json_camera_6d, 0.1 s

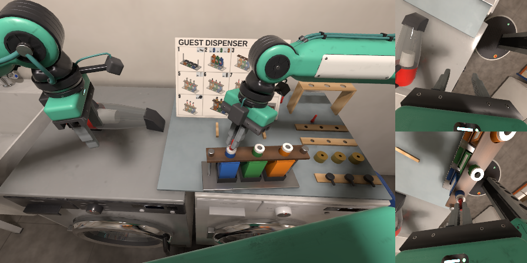R 89 26 467, -21 76 61, 64 58 -50, 7. L -233 1 418, 0 65 76, 22 74 -63, 54. Base. Camera 569, 0 -65 -76
{"right": {"position": [0.089, 0.026, 0.467], "rotation": [0.734, -0.287, 0.615, 0.644, 0.581, -0.498], "gripper": 0.007}, "left": {"position": [-0.233, 0.001, 0.418], "rotation": [0.975, -0.167, 0.148, 0.223, 0.741, -0.634], "gripper": 0.054}, "base": [0.000, 0.000, 0.000]}

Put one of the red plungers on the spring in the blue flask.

{"right": {"position": [0.089, 0.028, 0.469], "rotation": [0.734, -0.287, 0.615, 0.644, 0.581, -0.498], "gripper": 0.000}, "left": {"position": [-0.233, 0.001, 0.418], "rotation": [0.975, -0.167, 0.148, 0.223, 0.740, -0.634], "gripper": 0.054}, "base": [0.000, 0.000, 0.000]}
